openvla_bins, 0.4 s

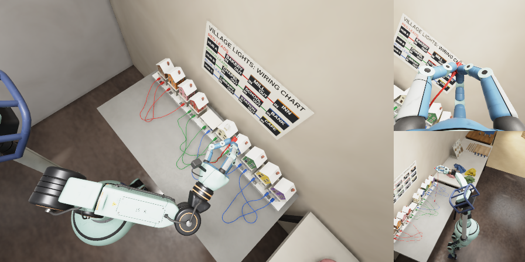R 109 42 607, 55 -81 21, 82 49 -30, 3, tips 0 -14 145, 3 2 142, -9 7 145. Base. Camera 1247, 5 -35 -93

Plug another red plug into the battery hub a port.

123 107 58 123 165 115 0 128 129 128 128 128 128 129 127 127 128 128 128
